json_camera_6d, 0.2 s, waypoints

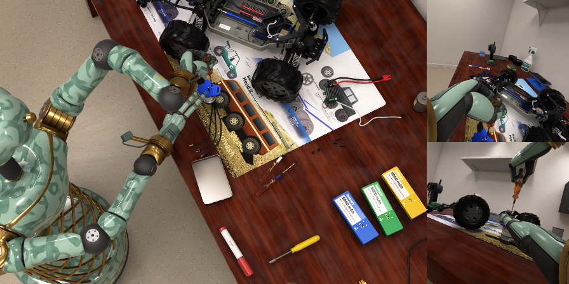R -98 -80 1821, 3 -43 90, 75 -59 -30, 25, tips 46 87 63, 22 120 81, 4 129 85. L -1 -197 1666, 76 -13 63, 50 74 -46, 0, tips 13 -35 103, 15 -41 103, 6 -39 51. Camera 2443, -2 -36 -93
{"right": {"position": [-0.098, -0.080, 1.821], "rotation": [-0.660, -0.685, -0.308, 0.751, -0.587, -0.304], "gripper": 0.025, "thumb": [0.046, 0.087, 0.063], "index": [0.022, 0.120, 0.081], "middle": [0.004, 0.129, 0.085]}, "left": {"position": [-0.001, -0.197, 1.666], "rotation": [0.406, -0.665, -0.626, 0.502, 0.735, -0.455], "gripper": 0.000, "thumb": [0.013, -0.035, 0.103], "index": [0.015, -0.041, 0.103], "middle": [0.006, -0.039, 0.051]}}

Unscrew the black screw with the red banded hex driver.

{"right": {"position": [-0.098, -0.081, 1.822], "rotation": [-0.659, -0.686, -0.309, 0.752, -0.588, -0.299], "gripper": 0.025, "thumb": [0.046, 0.087, 0.063], "index": [0.022, 0.121, 0.080], "middle": [0.003, 0.127, 0.087]}, "left": {"position": [0.000, -0.197, 1.669], "rotation": [0.388, -0.681, -0.621, 0.537, 0.715, -0.448], "gripper": 0.000, "thumb": [0.017, -0.066, 0.084], "index": [0.020, -0.018, 0.088], "middle": [0.005, -0.038, 0.053]}}
